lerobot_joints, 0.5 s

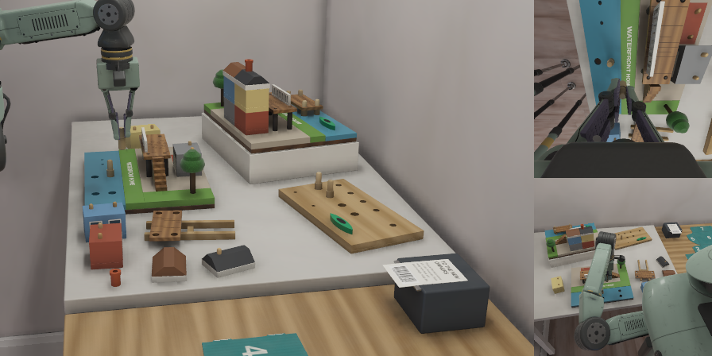R joints -107 105 67 123 65 100 70, 499 245 137, 1 0 -100, 100 -1 1, 9. Torso joints 580. Base. Camera 438 -1396 645, 21 91 -36, 98 -22 2
{"j1.pos": -107.1, "j2.pos": 105.0, "j3.pos": 67.3, "j4.pos": 122.5, "j5.pos": 65.2, "j6.pos": 99.6, "j7.pos": 70.1, "grip.pos": 8, "t1.pos": 580.4, "forward.pos": 0.0, "left.pos": 0.0, "turn_left.pos": 0.0}

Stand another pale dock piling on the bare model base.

{"j1.pos": -118.9, "j2.pos": 100.3, "j3.pos": 71.3, "j4.pos": 129.3, "j5.pos": 70.3, "j6.pos": 97.7, "j7.pos": 76.9, "grip.pos": 6, "t1.pos": 580.1, "forward.pos": 0.1, "left.pos": 0.0, "turn_left.pos": 0.0}
